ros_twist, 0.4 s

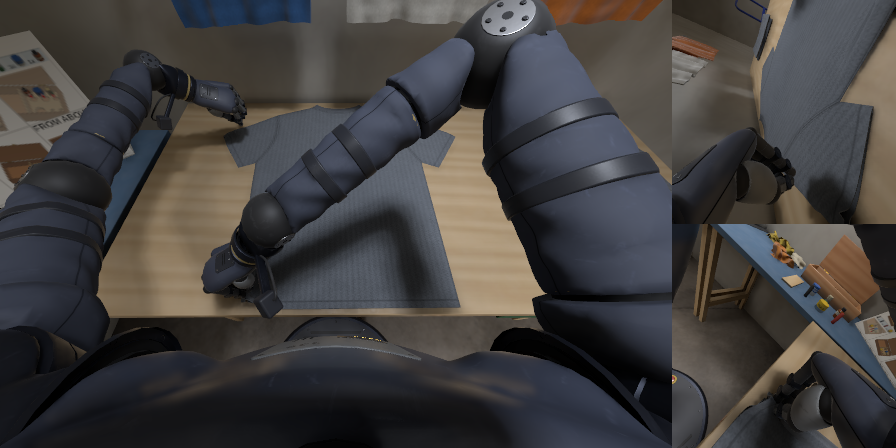R 223 184 843, -3 0 -100, -24 97 1, 0, tips 12 38 125, 21 49 125, 4 51 126, -12 47 122, -28 49 109. L 720 295 866, 49 -4 -87, 2 100 -4, 0, tips 15 -44 124, 22 -53 126, 4 -49 125, -12 -50 122, -27 -51 109. Base. Head 0 60. Camera 117 0 1292, 50 0 -87, 0 -100 0

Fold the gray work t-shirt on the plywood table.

right_twist: {linear: {x: 0.001, y: -0.012, z: 0.015}, angular: {x: 0.00, y: 0.00, z: 0.00}}
right_gripper: {position: 0.000}
right_thumb: {thumb_x: 0.000, thumb_y: 0.000, thumb_z: 0.000}
right_index: {index_x: 0.000, index_y: 0.000, index_z: 0.000}
right_middle: {middle_x: 0.000, middle_y: 0.000, middle_z: 0.000}
right_ring: {ring_x: 0.000, ring_y: 0.000, ring_z: 0.000}
right_little: {little_x: 0.000, little_y: 0.000, little_z: 0.000}
left_twist: {linear: {x: 0.001, y: -0.026, z: 0.033}, angular: {x: 0.00, y: 0.00, z: 0.00}}
left_gripper: {position: 0.000}
left_thumb: {thumb_x: 0.000, thumb_y: -0.012, thumb_z: -0.003}
left_index: {index_x: -0.001, index_y: 0.004, index_z: -0.002}
left_middle: {middle_x: 0.000, middle_y: 0.005, middle_z: -0.003}
left_ring: {ring_x: 0.000, ring_y: 0.000, ring_z: 0.000}
left_little: {little_x: 0.000, little_y: 0.000, little_z: 0.000}
cmd_vel: {linear: {x: 0.000, y: 0.000}, angular: {z: 0.000}}
head: {pan: 0.00, tilt: 0.00}
